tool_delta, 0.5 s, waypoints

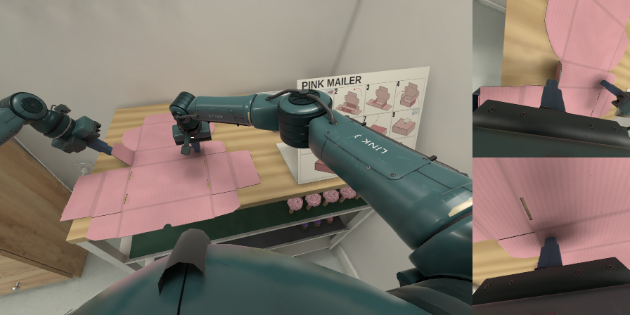R -141 467 480, -4 96 26, -98 2 -21, 0. L -400 417 419, 35 90 27, 89 -41 19, 0. Base. Head -11 47. Camera 1344, 0 73 68, 100 0 0

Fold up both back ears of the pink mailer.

R501501503500501500501 L490554546516508503501 B500500500
